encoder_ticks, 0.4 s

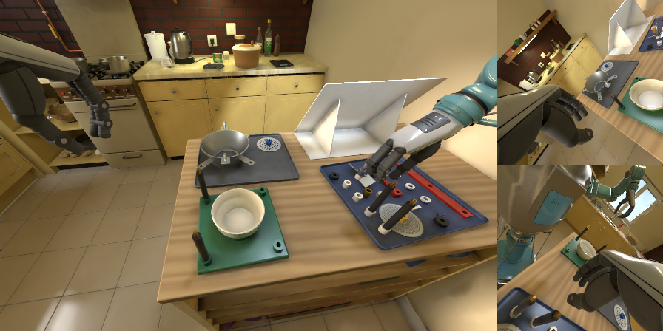R joints 108 65 -85 93 131 -87 -68, 457 -288 1028, -1 4 -100, -16 99 4, 24, tips 15 28 125, 23 66 125, 7 66 125. L joints 133 65 -71 131 100 -98 60, 383 238 1162, 0 0 -100, -99 14 0, 25, tips 15 -27 124, 23 -66 126, 6 -67 125. Torso joints 239. Base. Camera 180 3 1299, 74 2 -67, 3 -100 0
3281,2789,1081,3110,3537,1055,1277,24,15,28,125,23,66,125,7,66,125,3562,2790,1235,3534,3187,934,2726,25,15,-27,124,23,-66,126,6,-67,125,239,0,0,2048

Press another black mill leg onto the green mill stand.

3257,2786,1088,3006,3521,995,1184,24,15,28,125,23,66,125,6,66,125,3562,2790,1235,3534,3186,934,2725,25,15,-26,125,23,-66,126,6,-67,125,239,0,0,2048
